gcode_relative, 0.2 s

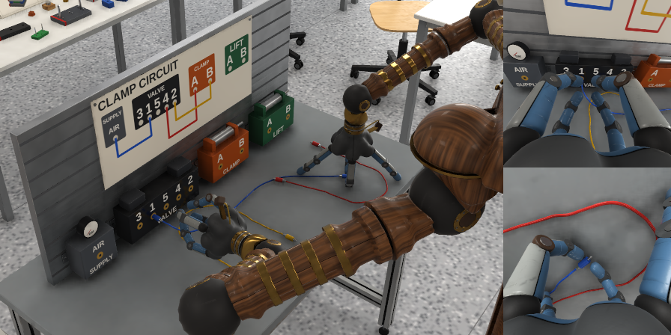R 570 -294 0, 0 0 -100, -55 84 0, 23, tips 0 -22 162, 146 0 157, 0 21 162, -145 0 159. L 721 236 129, 98 -9 -16, 6 -65 75, 30, tips 0 25 179, 25 0 179, 0 -25 179, -26 0 179. Base. Camera -217 1160 1286, 50 -62 -61, -78 -63 0

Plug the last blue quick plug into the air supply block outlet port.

T1 G91 G1 X0.0 Y0.0 Z0.0 A0.0 B0.0 C0.0 S24.0
T1 M100 (middle) -0.9 -0.3 0.6
T2 G91 G1 X-34.7 Y-16.4 Z11.6 A-11.7 B-1.3 C3.1 S30.9
